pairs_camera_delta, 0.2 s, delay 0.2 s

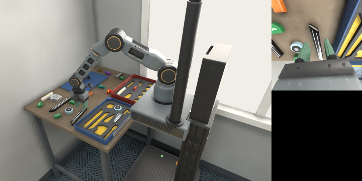R -341 93 1178, -1 84 55, 95 19 -27, 42. Base. Camera 1606, 1 -84 -55

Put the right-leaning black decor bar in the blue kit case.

position x=-2 y=+6 z=-2 rotation rx=-0.1 ry=-0.1 rz=+0.1 | base forward=+0 left=+0 turn_left=+0.0
